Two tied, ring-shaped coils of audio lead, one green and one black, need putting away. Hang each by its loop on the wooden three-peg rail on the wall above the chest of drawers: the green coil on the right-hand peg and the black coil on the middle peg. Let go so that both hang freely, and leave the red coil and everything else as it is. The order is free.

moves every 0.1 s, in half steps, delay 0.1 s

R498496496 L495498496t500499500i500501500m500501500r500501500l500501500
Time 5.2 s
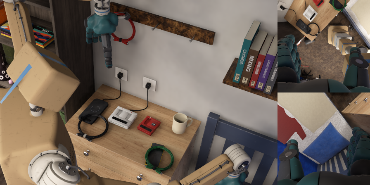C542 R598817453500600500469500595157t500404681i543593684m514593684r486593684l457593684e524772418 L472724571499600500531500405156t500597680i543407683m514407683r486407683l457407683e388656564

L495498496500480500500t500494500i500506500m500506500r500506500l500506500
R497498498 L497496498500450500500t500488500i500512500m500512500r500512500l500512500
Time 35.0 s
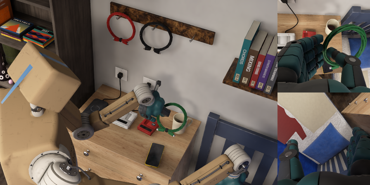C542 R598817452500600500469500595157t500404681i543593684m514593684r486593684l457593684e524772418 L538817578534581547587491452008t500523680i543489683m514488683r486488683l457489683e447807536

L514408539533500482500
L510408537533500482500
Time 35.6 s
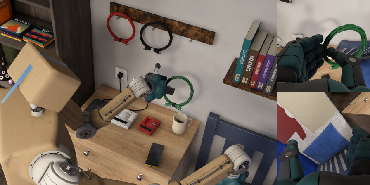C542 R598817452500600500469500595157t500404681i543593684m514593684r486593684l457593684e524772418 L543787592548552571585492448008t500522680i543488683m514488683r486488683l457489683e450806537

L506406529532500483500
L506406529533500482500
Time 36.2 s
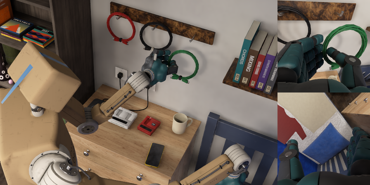C542 R598817452500600500469500595157t500404681i543593684m514593684r486593684l457593684e524772418 L546759602554518583584497446008t500522680i543488683m514488683r486488683l457489683e451804542

L504448522519500491500
L499472512509500494500
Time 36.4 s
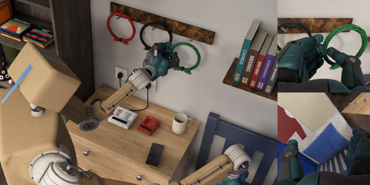C542 R598817453500600500469500595157t500404681i543593684m514593684r486593684l457593684e524772418 L548750606554505584584499446008t500522680i543488683m514488683r486488683l457489683e452802547

L496488502
L498496496501500498500
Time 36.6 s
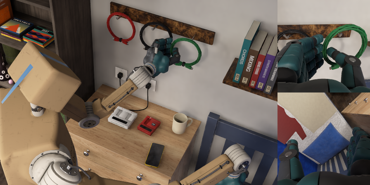C542 R598817453500600500469500595157t500404681i543593684m514593684r486593684l457593684e524772418 L548748607554502584584499446008t500522680i543488683m514488683r486488683l457489683e452801548

L498496496
L499498502
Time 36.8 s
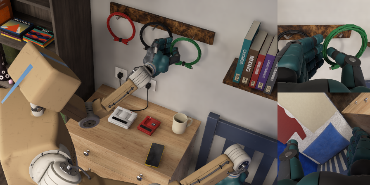C542 R598817453500600500469500595157t500404681i543593684m514593684r486593684l457593684e524772418 L548747607554502584584499446008t500522680i543488683m514488683r486488683l457489683e452801548

L506494516
L515494533500498497500
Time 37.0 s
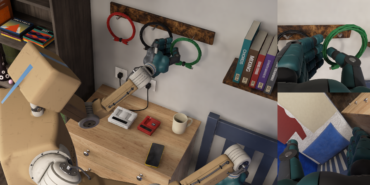C542 R598817452500600500469500595157t500404681i543593684m514593684r486593684l457593684e524772418 L548748608554502584584499446008t500522680i543488683m514488683r486488683l457489683e452801550

L525494550
L530496561
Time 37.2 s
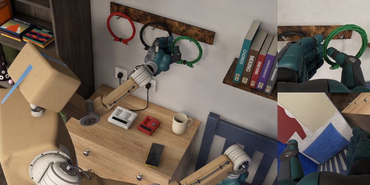C542 R598817452500600500469500595157t500404681i543593684m514593684r486593684l457593684e524772418 L551747612553501585585498447008t500522680i543488683m514488683r486488683l457489683e453798555

L530500561501498498500
L524506552500498497500t500476490m500511495r500511495
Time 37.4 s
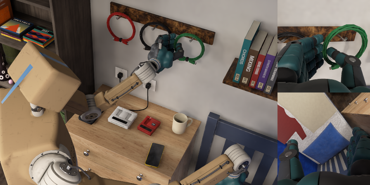C542 R598817453500600500469500595157t500404681i543593684m514593684r486593684l457593684e524772418 L555748620553501585585498447008t500522680i543488683m514488683r486488683l457489683e453794560

L517518532
L507526515
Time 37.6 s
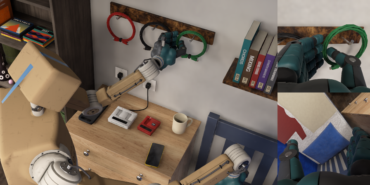C542 R598817453500600500469500595157t500404681i543593684m514593684r486593684l457593684e524772418 L558749626552501586586498448008t500522680i543488683m514488683r486488683l457489683e454793562

L500526503
L498516499501500498500
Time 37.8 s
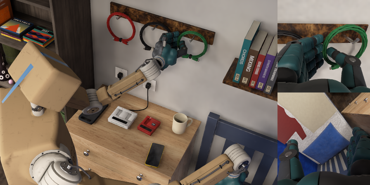C542 R598817453500600500469500595157t500404681i543593684m514593684r486593684l457593684e524772418 L558753627552501585585498448008t500522680i543489683m514488683r486488683l457489683e452794561

L498506496
L498500496
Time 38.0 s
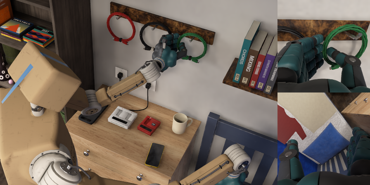C542 R598817453500600500469500595157t500404681i543593684m514593684r486593684l457593684e524772418 L558755627552500585585497448008t500522680i543489683m514488683r486488683l457489683e452795561

hold
hold
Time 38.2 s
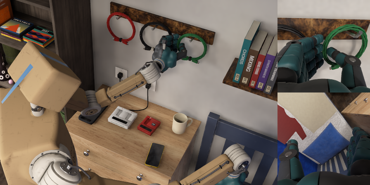C542 R598817453500600500469500595157t500404681i543593684m514593684r486593684l457593684e524772418 L558755627552500585585497448008t500522680i543489683m514488683r486488683l457489683e452795561

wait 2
L496492495
hold
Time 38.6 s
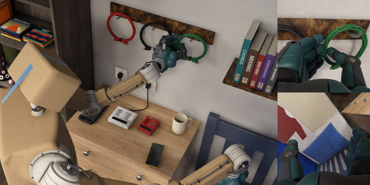C542 R598817453500600500469500595157t500404681i543593684m514593684r486593684l457593684e524772418 L558755627552500585585497448008t500522680i543489683m514488683r486488683l457489683e452795561

L496494495
hold
hold
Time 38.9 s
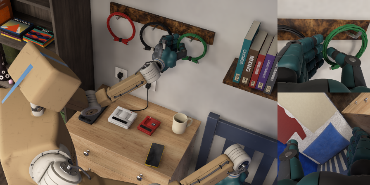C542 R598817453500600500469500595157t500404681i543593684m514593684r486593684l457593684e524772418 L558755627552500585585497448008t500522680i543489683m514488683r486488683l457489683e452795561

L498496496500500500500t500480493i500508497m500509496r500509496l500508497
Lt500492498i500503499m500503499r500504499l500503499
Lt500501500i500499500m500499500r500499500l500499500
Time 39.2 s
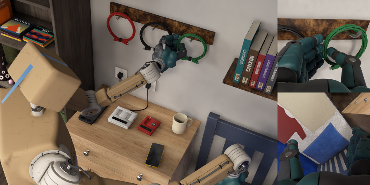C542 R598817453500600500469500595157t500404681i543593684m514593684r486593684l457593684e524772418 L558755627552500585585498448009t500523680i543488683m514488683r486488683l457488683e452795561

Lt500501500i500499500l500499500
Lt500502500i500498500m500498500r500498500l500498500
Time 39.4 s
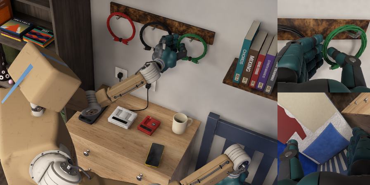C542 R598817453500600500469500595157t500404681i543593684m514593684r486593684l457593684e524772418 L558755627552500585585498448012t500525681i543487684m514487684r486487684l457487684e452795561

Li500498500m500498500r500498500l500498500
Lt500504500i500494500m500494500r500494500l500494500
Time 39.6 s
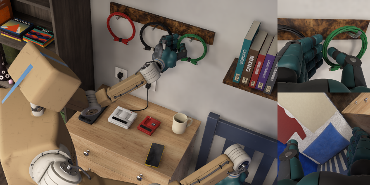C542 R598817453500600500469500595157t500404681i543593684m514593684r486593684l457593684e524772418 L558755626552500585585498448014t500526681i543486684m514486684r486486684l457486684e452795561

Lt500510500i500488500m500488500r500486500l500488500
Lt500509500
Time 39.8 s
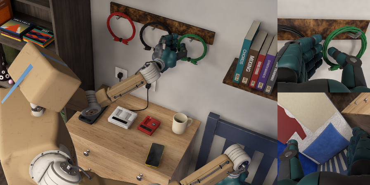C542 R598817453500600500469500595157t500404681i543593684m514593684r486593684l457593684e524772418 L558755626552500585585497448021t500528681i543481684m514481684r486481684l457481684e452795561

Lt500505500m500492500r500492500
Lt500500499i500497500l500497500
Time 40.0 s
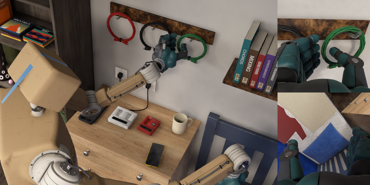C542 R598817453500600500469500595157t500404681i543593684m514593684r486593684l457593684e524772418 L558755626552500585585497448033t500533681i543474684m514474684r486474684l457474684e452795561

Lt500497500
hold
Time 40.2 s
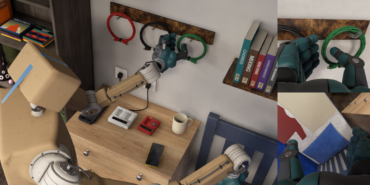C542 R598817453500600500469500595157t500404681i543593684m514593684r486593684l457593684e524772418 L558755627552500585585497448033t500532680i543473684m514473684r486473684l457473684e452795561

hold
hold
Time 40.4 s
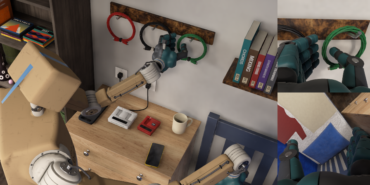C542 R598817453500600500469500595157t500404681i543593684m514593684r486593684l457593684e524772418 L558755627552500585585497448031t500531681i543473684m514473684r486473684l457473684e452795561

L487492483t500504500i500495500m500495500r500495500l500495500
L476490465t500510500i500489500m500489500r500489500l500489500
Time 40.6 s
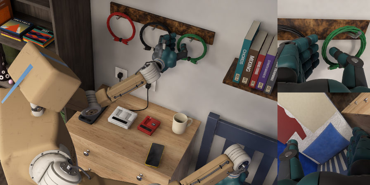C542 R598817453500600500469500595157t500404681i543593684m514593684r486593684l457593684e524772418 L558754625552500585585497448032t500531681i543473684m514473684r486473684l457473684e452795560

L466496444t500516500i500485500m500485500r500485500l500485500
L461504428t500517500i500485500m500485500r500485500l500485500
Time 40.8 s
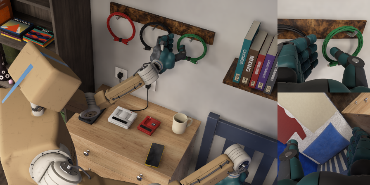C542 R598817453500600500469500595157t500404681i543593684m514593684r486593684l457593684e524772418 L554754620552500585585497448047t500537681i543464684m514464684r486464684l457464684e450798556

L457514420501502498500
L455522418
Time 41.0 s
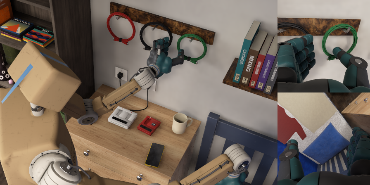C542 R598817453500600500469500595157t500404681i543593684m514593684r486593684l457593684e524772418 L550756611553500585585497447063t500545681i543456684m514456684r486456684l457456684e448803548

L452528423
L453530429500498500500
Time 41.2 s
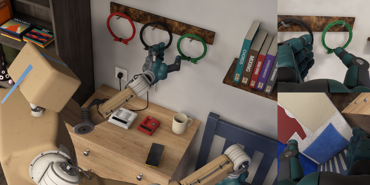C542 R598817452500600500469500595157t500404681i543593684m514593684r486593684l457593684e524772418 L544759603553500585585497447068t500548681i543455684m514455684r486455684l457455684e444808537

L460528442
L473520459
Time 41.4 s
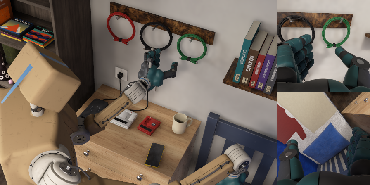C542 R598817452500600500469500595157t500404681i543593684m514593684r486593684l457593684e524772418 L540762597552500585585497448069t500549681i543455684m514455684r486455684l457455684e441811525

L486510478
hold
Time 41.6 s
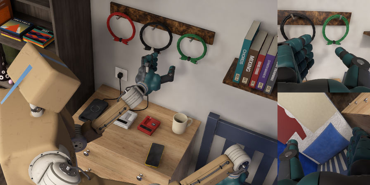C542 R598817452500600500469500595157t500404681i543593684m514593684r486593684l457593684e524772418 L538764594552500585585497448069t500549681i543455684m514455684r486455684l457455684e440812520

L497500500
hold
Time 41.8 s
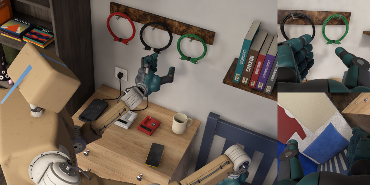C542 R598817452500600500469500595157t500404681i543593684m514593684r486593684l457593684e524772418 L539764594552500585585497448069t500549681i543455684m514455684r486455684l457455684e439812520

hold
hold
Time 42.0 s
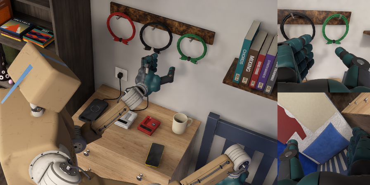C542 R598817453500600500469500595157t500404681i543593684m514593684r486593684l457593684e524772418 L539764594552500585585497448069t500549681i543455684m514455684r486455684l457455684e439812520

hold
L497500500
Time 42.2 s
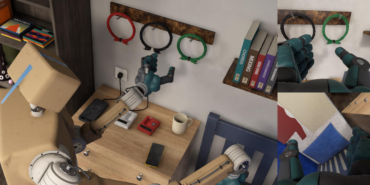C542 R598817452500600500469500595157t500404681i543593684m514593684r486593684l457593684e524772418 L538764594552500585585497448069t500549681i543455684m514455684r486455684l457455684e439812520

L497500500
hold
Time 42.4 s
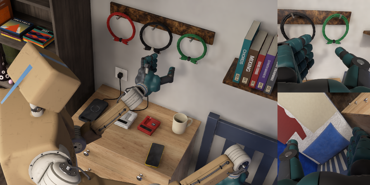C542 R598817452500600500469500595157t500404681i543593684m514593684r486593684l457593684e524772418 L539765594552500585585497448069t500549681i543455684m514455684r486455684l457455684e439812520

hold
hold
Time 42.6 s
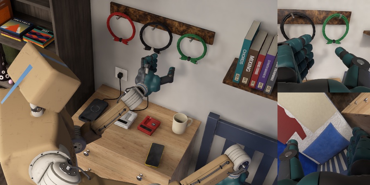C542 R598817452500600500469500595157t500404681i543593684m514593684r486593684l457593684e524772418 L539765594552500585585497448069t500549681i543455684m514455684r486455684l457455684e439812520

hold
hold
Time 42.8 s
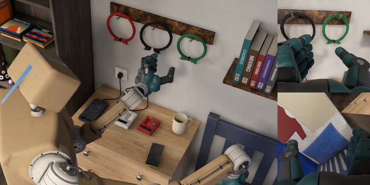C542 R598817452500600500469500595157t500404681i543593684m514593684r486593684l457593684e524772418 L538765594552500585585497448069t500549681i543455684m514455684r486455684l457455684e439812520

hold
hold
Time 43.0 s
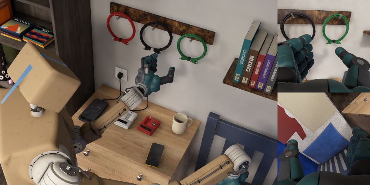C542 R598817452500600500469500595157t500404681i543593684m514593684r486593684l457593684e524772418 L538765594552500585585497448069t500549681i543455684m514455684r486455684l457455684e439812520

hold
hold
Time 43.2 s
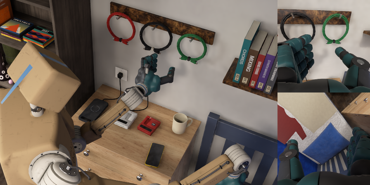C542 R598817452500600500469500595157t500404681i543593684m514593684r486593684l457593684e524772418 L538765594552500585585497448069t500549681i543455684m514455684r486455684l457455684e439812520

done
